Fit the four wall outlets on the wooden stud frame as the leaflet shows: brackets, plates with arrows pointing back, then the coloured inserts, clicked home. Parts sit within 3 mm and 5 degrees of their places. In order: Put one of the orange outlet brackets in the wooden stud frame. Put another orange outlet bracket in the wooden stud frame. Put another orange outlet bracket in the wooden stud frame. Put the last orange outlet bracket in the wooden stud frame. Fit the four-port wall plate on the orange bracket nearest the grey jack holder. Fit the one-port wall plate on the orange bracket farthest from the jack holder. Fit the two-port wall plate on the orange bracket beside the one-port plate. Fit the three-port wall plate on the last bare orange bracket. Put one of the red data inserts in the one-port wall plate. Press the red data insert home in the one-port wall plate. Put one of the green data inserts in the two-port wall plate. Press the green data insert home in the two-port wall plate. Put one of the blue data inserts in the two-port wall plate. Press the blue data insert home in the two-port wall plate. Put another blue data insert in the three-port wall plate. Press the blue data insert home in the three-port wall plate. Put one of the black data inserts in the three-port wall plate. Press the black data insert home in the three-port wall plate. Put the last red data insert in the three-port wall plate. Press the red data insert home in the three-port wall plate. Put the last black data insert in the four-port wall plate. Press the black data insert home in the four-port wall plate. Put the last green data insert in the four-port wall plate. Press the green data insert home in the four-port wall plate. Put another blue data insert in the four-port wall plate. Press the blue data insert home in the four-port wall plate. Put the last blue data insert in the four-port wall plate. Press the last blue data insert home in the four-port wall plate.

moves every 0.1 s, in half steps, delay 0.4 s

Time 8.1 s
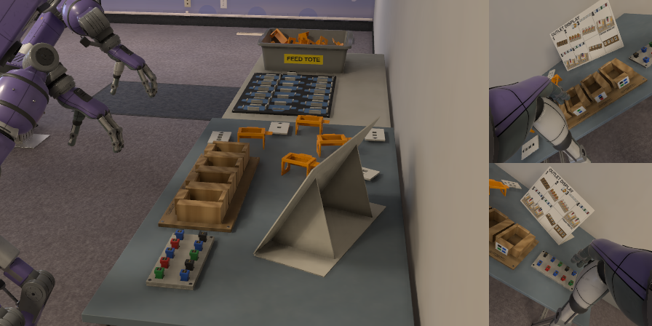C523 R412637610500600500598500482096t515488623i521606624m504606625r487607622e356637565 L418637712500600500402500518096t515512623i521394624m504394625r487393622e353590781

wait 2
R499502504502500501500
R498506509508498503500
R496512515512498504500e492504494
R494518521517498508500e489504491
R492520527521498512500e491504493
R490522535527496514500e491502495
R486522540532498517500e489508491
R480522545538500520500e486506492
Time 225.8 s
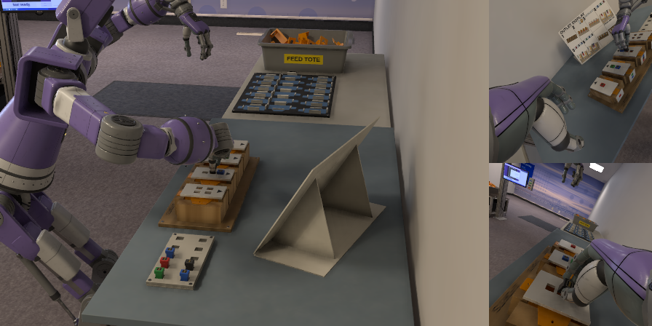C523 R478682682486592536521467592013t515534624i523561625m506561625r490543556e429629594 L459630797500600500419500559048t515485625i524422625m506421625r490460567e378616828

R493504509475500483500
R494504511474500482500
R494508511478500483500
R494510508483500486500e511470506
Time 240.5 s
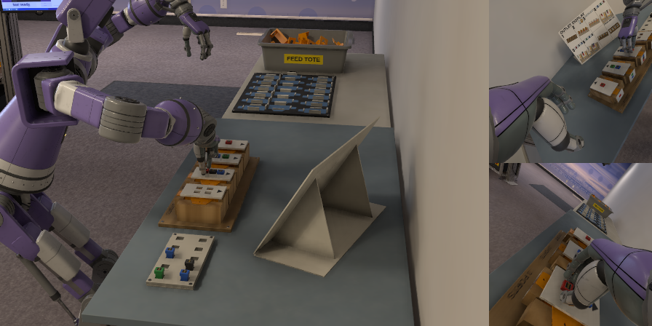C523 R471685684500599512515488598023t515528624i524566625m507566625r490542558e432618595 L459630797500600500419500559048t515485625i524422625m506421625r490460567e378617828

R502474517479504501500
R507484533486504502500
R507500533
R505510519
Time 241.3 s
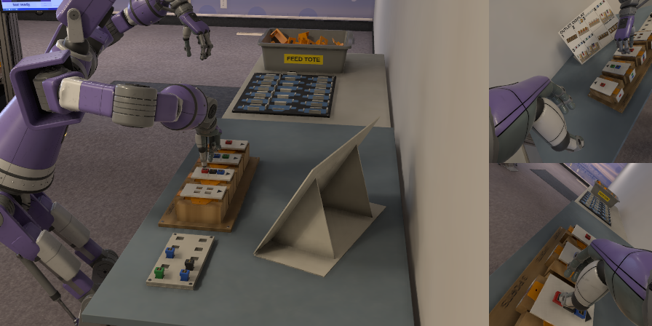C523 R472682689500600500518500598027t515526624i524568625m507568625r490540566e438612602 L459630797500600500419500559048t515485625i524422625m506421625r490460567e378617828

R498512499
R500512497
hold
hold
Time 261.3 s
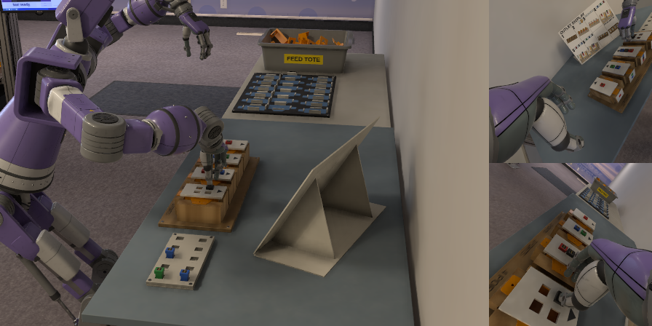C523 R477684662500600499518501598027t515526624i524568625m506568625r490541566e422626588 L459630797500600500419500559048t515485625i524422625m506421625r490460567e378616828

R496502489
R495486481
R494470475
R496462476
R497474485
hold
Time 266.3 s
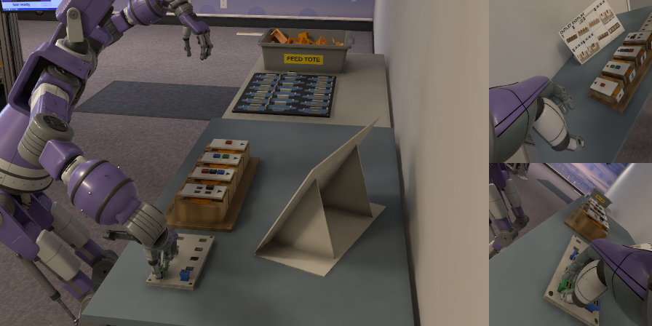C523 R450701574502599510516490598014t515531624i524560626m506561625r490541566e394623577 L459630797500600500419500559048t515485625i524422625m506421625r490460567e378616828

R500454500r500500497
R500466500
Ri499495499r500501497
hold
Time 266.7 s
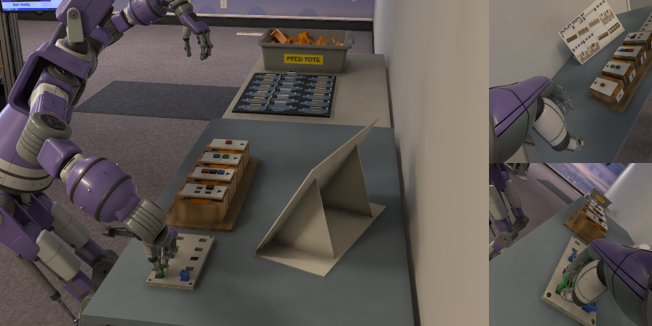C523 R450698574502599510516490598013t515533624i523561625m507561625r490541562e393622577 L459630797500600500419500559048t515485625i524422625m506421625r490460567e378616828

hold
R509490543505500504500r500501498
R521480587508500506500
R526474612509500507500
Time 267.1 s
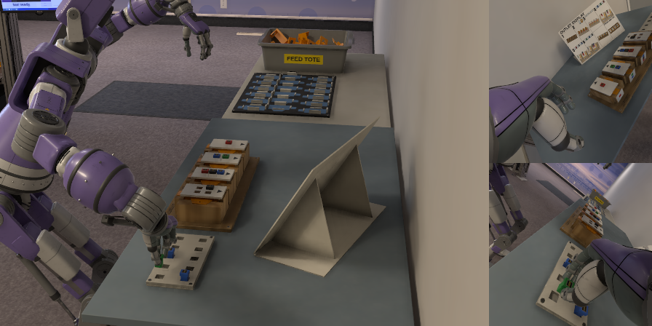C523 R451692574502599510516490598013t515533624i523561625m506560625r490541558e391620576 L459630797500600500419500559048t515485625i524422625m506421625r490460567e378616828

R525474611511500506500
R526474609511500506500
R526474609511502506500
R526474609511502506500
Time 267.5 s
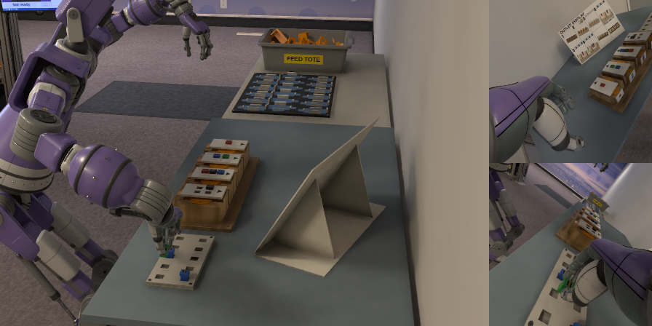C523 R453690585499599513517487598013t515533624i523561625m506560625r490542556e390620576 L459630797500600500419500559048t515485625i524422625m506421625r490460567e378616828

R526474609511502506500
R528474611511500506500
R526476609511500506500
R526476612511500506500
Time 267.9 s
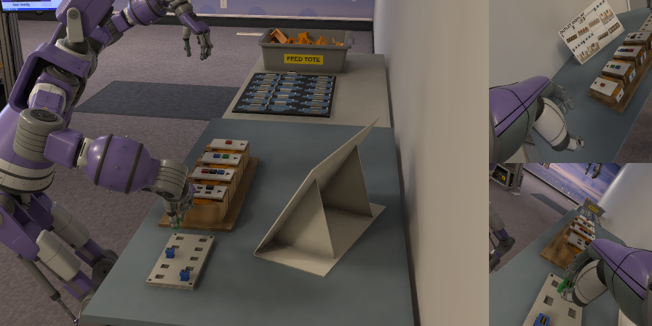C523 R458685608494598520518482597013t515533624i523561625m506560625r490543556e391620576 L459630797500600500419500559048t515485625i524422625m506421625r490460567e378616828

R525476611511502506500e546514513
R526474609511502506500e550512517
R525480604509500505500e555512520
R520506579506500505500
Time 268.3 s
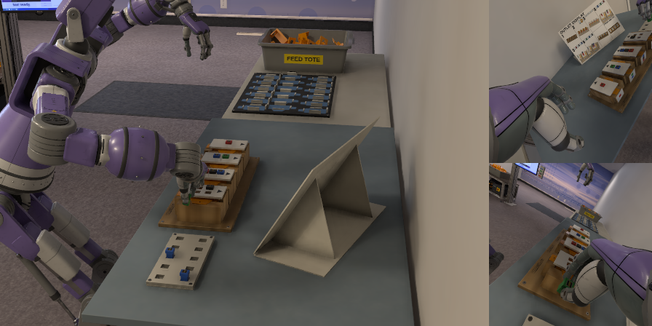C523 R463680631490596526519476595013t515533624i523561625m506560625r490543556e397622577 L459630797500600500419500559048t515485625i524422625m506421625r490460567e378616828

R510532551505500504500
R504530521
R501514506
hold
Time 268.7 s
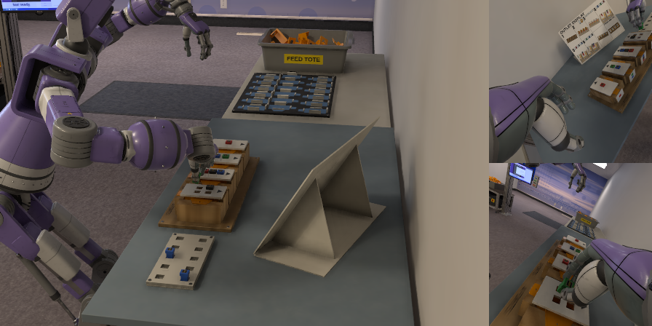C523 R469675652486594532520471593013t515533624i523561625m506560625r490543556e408625581 L459630797500600500419500559048t515485625i524422625m506421625r490460567e378616828

R500500500
R500500500501502498500
R498506499505500491500
R495512496510498485500
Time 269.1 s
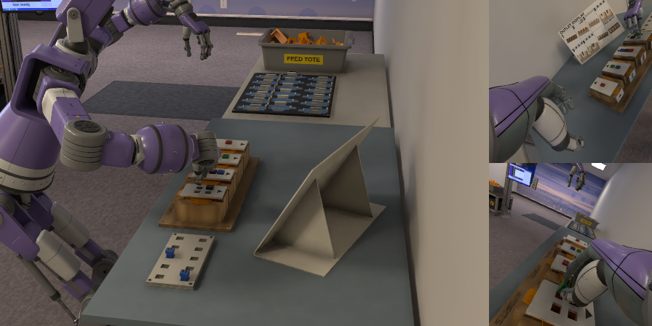C523 R469680657485593534521470593013t515533624i523561625m506560625r490543556e412628583 L459630797500600500419500559048t515485625i524422625m506421625r490460567e378616828

R497512498507498488500t500510497r500501500
R498510499504500495500
R501506498
R504504495
hold
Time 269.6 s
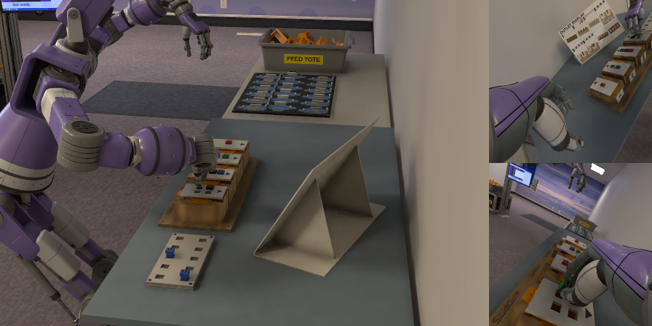C523 R469681657490593536519466592013t515533624i523561625m506560625r490543556e410629582 L459630797500600500419500559048t515485625i524422625m506421625r490460567e378616828

R501502498498500499500
R498502503491500493500
R495504506480500487500
R493506509475500483500
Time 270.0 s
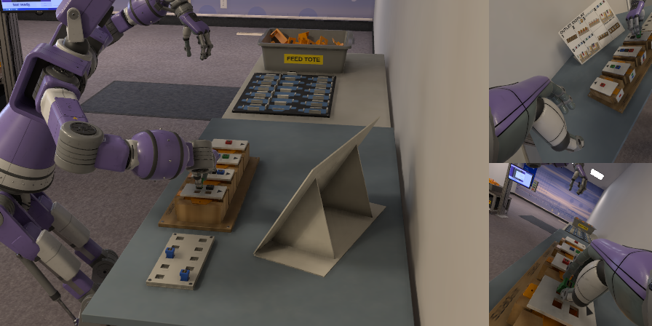C523 R469682656492592538518464591013t515533624i523561625m506560625r490543556e410629582 L459630797500600500419500559048t515485625i524422625m506421625r490460567e378616828

R493508509475500483500
R494510508477500484500
R495510509483500486500
R496506505489500491500
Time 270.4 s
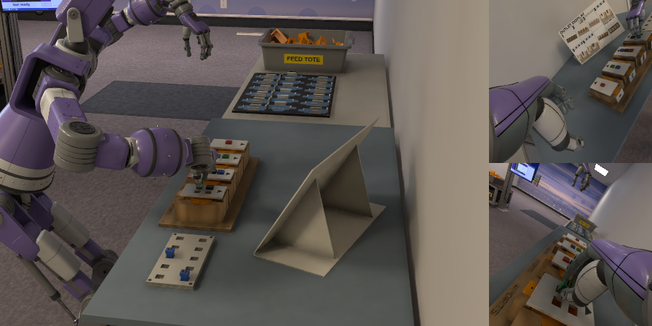C523 R469683657496595532517469594013t515533624i523561625m506560625r490543556e409628582 L459630797500600500419500559048t515485625i524422625m506421625r490460567e378616828

hold
R500500500
hold
hold
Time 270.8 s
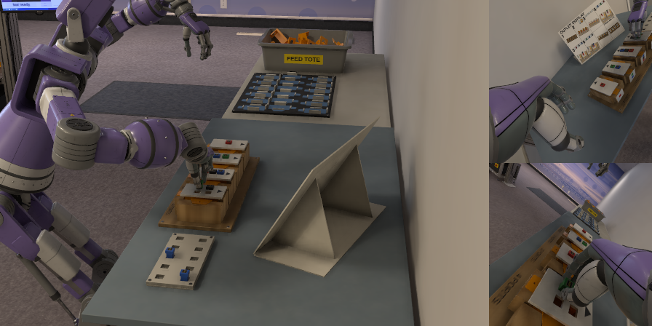C523 R468685658507598517514483597013t515533624i523561625m506560625r490543556e408627581 L459630797500600500419500559048t515485625i524422625m506421625r490460567e378616828

hold
Rt500505499i500497499m500497499
Rt501500500i500499500m500499500
Rt500499500i500501500m500501500
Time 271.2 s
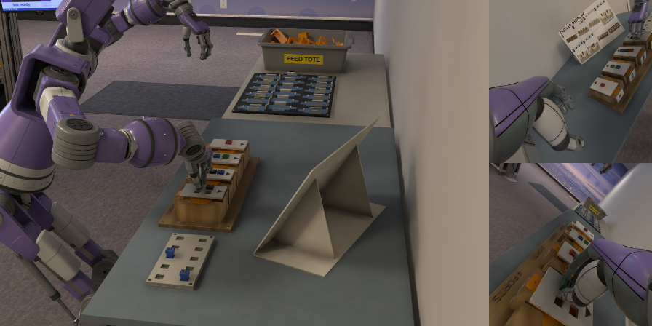C523 R468685658508599515514484598013t515533624i523561625m506560625r490543556e408626581 L459630797500600500419500559048t515485625i524422625m506421625r490460567e378616828

Rt500499500i500502500m500502500
Rt500498500i500503500m500503500
Rt500498500i500503500m500503500
Rt500496500i500505500m500505500r500498504
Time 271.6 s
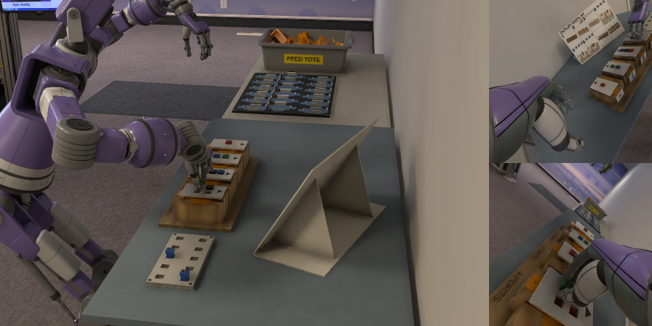C523 R468685658508599515514484598014t515531625i524561626m506561625r490543556e408626581 L459630797500600500419500559048t515485625i524422625m506421625r490460567e378616828

Rt500496500r500499505
Rm500503500r500499505
Rr500499505
R500492503491502505500r500499504
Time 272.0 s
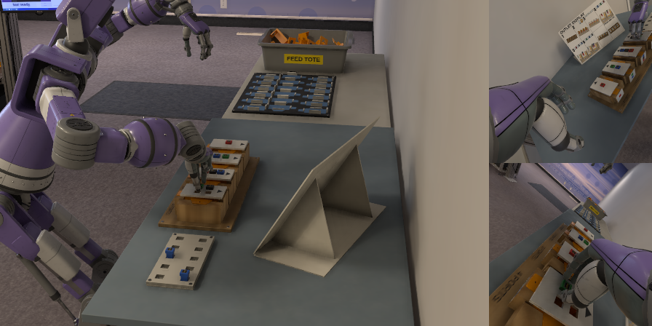C523 R468685658508599515514484598020t515529625i523564626m506564625r490543556e408626581 L459630797500600500419500559048t515485625i524422625m506421625r490460567e378616828

R501478506476506514500r500499504
R505474517474506517500
R510484533484504510500e548492523
R508500535495502503500
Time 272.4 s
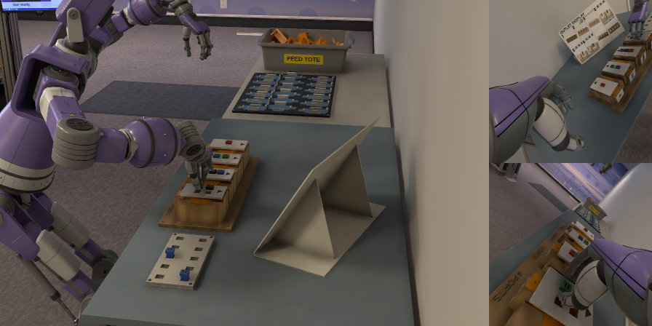C523 R468685658508599514514485598027t515526624i524568626m506568625r490541563e408626581 L459630797500600500419500559048t515485625i524422625m506421625r490460567e378616828

R504510521
R501514506
R500516500
R500514500
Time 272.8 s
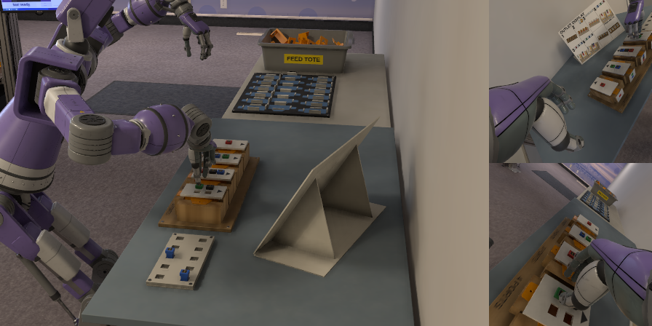C523 R469681662500600501518499598027t515526625i524568626m506568625r490541566e416625585 L459630797500600500419500559048t515485625i524422625m506421625r490460567e378617828

R500512500
R498512499
R498512499
hold
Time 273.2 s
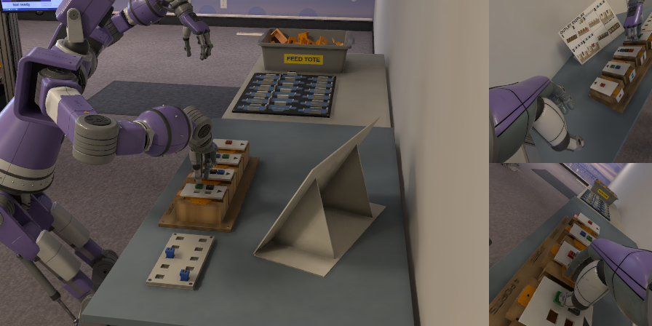C523 R469684663500600500518500598027t515525625i524568626m506568625r490541566e418626586 L459630797500600500419500559048t515485625i524422625m506421625r490460567e378617828

hold
R497498490
R495484481
R495470473
R496468476
R497478485
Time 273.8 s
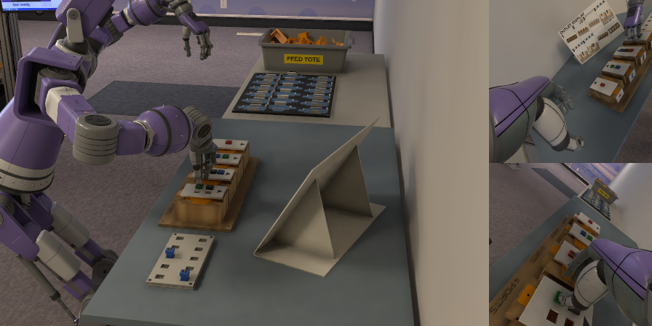C523 R470684663500600500518500598027t515526624i524568626m506568625r490541566e418626586 L459630797500600500419500559048t515485625i524422625m506421625r490460567e378617828

hold
hold
hold
R490506454
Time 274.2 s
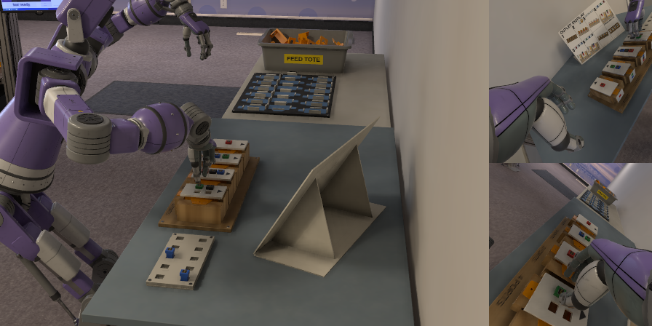C523 R469679659500600500518500598027t515526624i524568626m506568625r490541566e414624584 L459630797500600500419500559048t515485625i524422625m506421625r490460567e378617828

R479510407503500500500
R473514382506500499500
R473514379507500498500
R475514383506498499500
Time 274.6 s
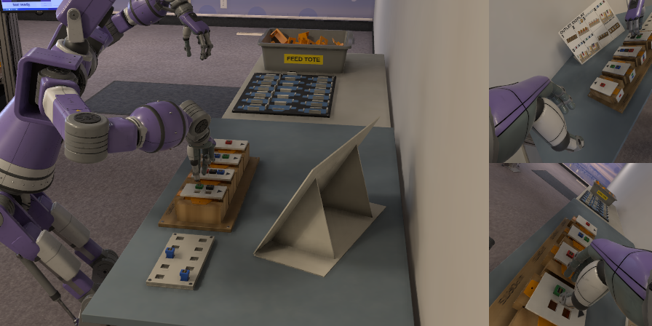C523 R468678658500600501518499598027t515526624i524568626m506568625r490541566e414624583 L459630797500600500419500559048t515485625i524422625m506421625r490460567e378617828

R473514385504498501500
R473516382504500501500
R474516381504500498500
R475514383504500498500
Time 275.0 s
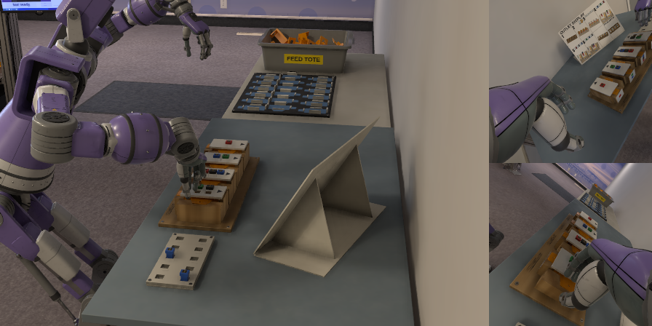C523 R463681635501600504518496598027t515526624i524568626m506568625r490541566e398621578 L459630797500600500419500559048t515485625i524422625m506421625r490460567e378617828

R475516389503498500500
R481530414503498500500
R487542442
R495532473500500500500
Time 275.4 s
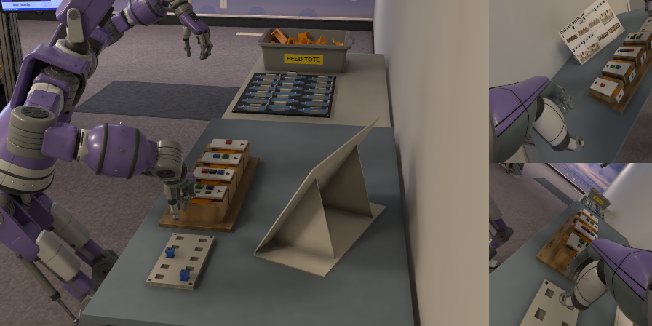C523 R458684610502600508518492598027t515526624i524568626m506568625r490541566e387618576 L459630797500600500419500559048t515485625i524422625m506421625r490460567e378617828

hold
R500502500
hold
R500504500
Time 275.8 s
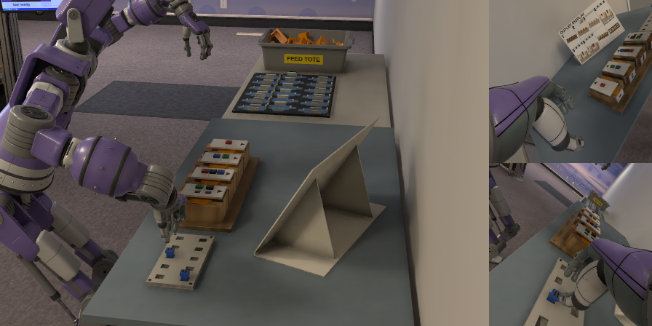C523 R454690595502599511517489598027t515526624i524568626m506568625r490541566e386618576 L459630797500600500419500559048t515485625i524422625m506421625r490460567e378617828

R500518503
R499536507
R501542508
R501540506t500501500i500499500
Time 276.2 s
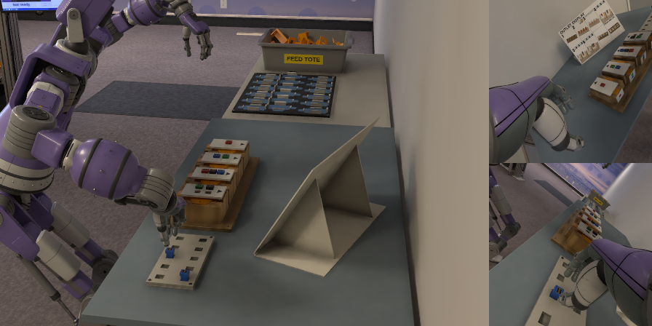C523 R454691594502599510517490598027t515526624i524568626m506568625r490541566e386618576 L459630797500600500419500559048t515485625i524422625m506421625r490460567e378617828

R500528503t500505499i500497499m500498499r500500499
R499518502t500502500i500498500m500498500r500499500
Rt500504499i500498499
R502502501t501507498i500497499m500497499r500500498
